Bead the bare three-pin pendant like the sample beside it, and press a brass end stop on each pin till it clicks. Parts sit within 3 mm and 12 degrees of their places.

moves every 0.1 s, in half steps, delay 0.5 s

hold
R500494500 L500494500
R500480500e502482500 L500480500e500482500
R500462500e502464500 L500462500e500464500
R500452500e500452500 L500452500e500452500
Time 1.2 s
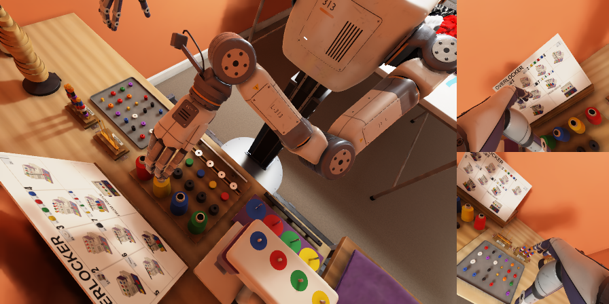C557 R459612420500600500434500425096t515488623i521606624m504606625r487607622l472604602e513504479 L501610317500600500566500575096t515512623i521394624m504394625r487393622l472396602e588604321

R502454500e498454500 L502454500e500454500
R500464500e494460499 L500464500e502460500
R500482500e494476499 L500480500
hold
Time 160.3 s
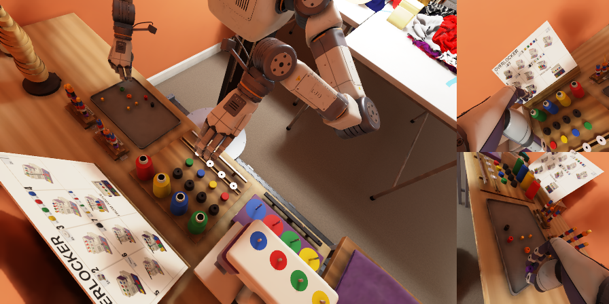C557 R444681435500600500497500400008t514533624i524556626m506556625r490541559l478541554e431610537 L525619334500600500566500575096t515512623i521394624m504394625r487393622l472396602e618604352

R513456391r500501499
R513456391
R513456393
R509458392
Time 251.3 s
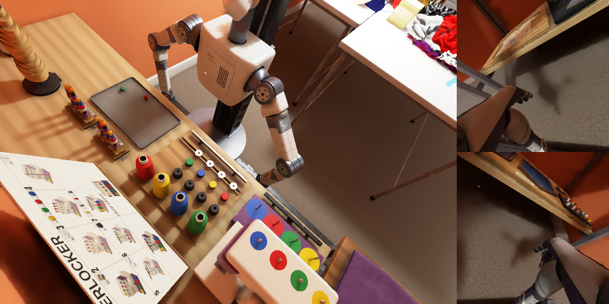C557 R448843504500600500410500456067t515490624i515601625m506543575r490540566l479539560e457719545 L611842361499600500529500596096t515512623i521394624m504394625r487393622l472396602e625714372

R501434476509468521500t501512493i501495500 L515418482490536515500e530434484
R501432476509468521500t499501500i500497499m500500499l500500499 L516416484490536515500e526434485
R500434474511468522500t500502499i500497500l500499500 L514418484492536515500
R500432474511468522500t500502499i500499500 L512416486492536515500
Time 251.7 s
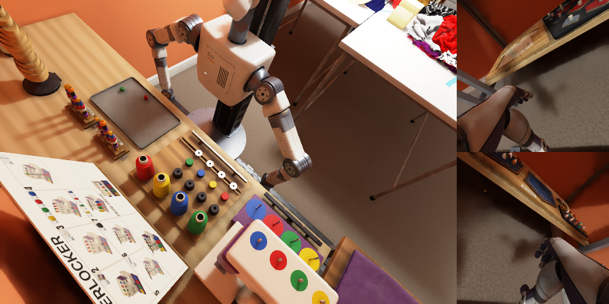C557 R448837502493600502415496448038t515508619i516578610m506543575r490540566l479539560e455716547 L613833359495600497540505591096t515512623i521394624m504394625r487393622l472396602e630707370

R501434476511468522500 L508416487490536515500
R499434476509468521500t500502499i500497499r500500499l500500499 L497416490490536515500
R497434475509468521500i500499500m500500501r500501500l500501500e475464505 L489418492492536515500
R495432475509468519500i500501500r500501500e473462502 L480418495492536515500
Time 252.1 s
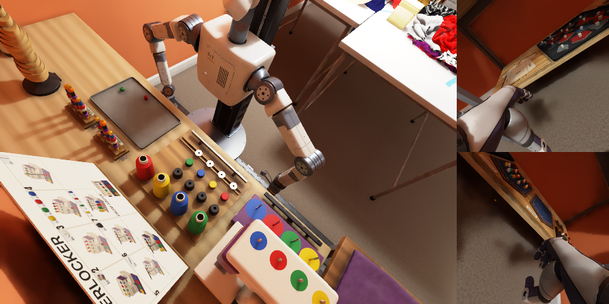C557 R447823498478597506429489430022t516520608i517571608m506543574r490540566l479539559e450710550 L615817356485598492560516578096t515512623i521394624m504394625r487393622l472396602e637694367

R495434475511468520500r500500501 L472420498490536515500
R493434475509468521500i500501500 L461424503490536515500
R491436475509468521500 L455430504490534513500
R487436474509468521500 L451434507492536513500
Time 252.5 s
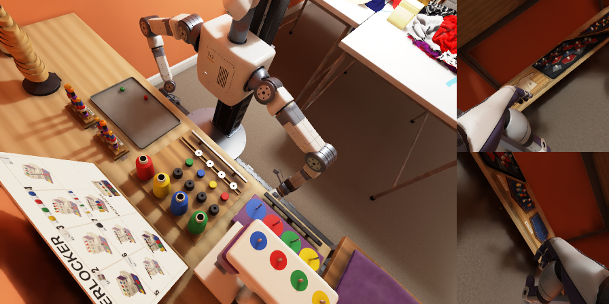C557 R447810493462592507448485416019t516522606i517570607m506543574r490540566l479539559e447703552 L616800353473596491575527560096t515512623i521394624m504394625r487393622l472396602e642681366

R485436474511468522500 L446436509492536515500
R483438475511468522500 L444436509492536515500
R481438475509468521500 L446440509490534515500
R479440475509470521500 L453448508492530513500
